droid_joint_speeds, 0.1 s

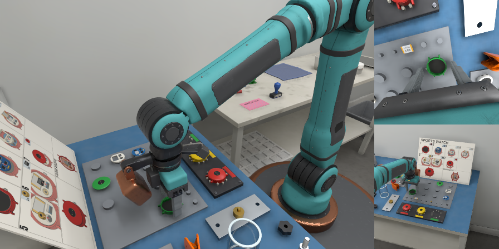R joints -12 2 111 0 67 1, 641 123 831, 0 0 -100, -20 98 0, 66. Camera 707 527 1302, -23 -82 -53, -96 29 -3

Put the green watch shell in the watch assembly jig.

[0.00, 0.00, 0.00, 0.00, 0.00, 0.00, 0.40]
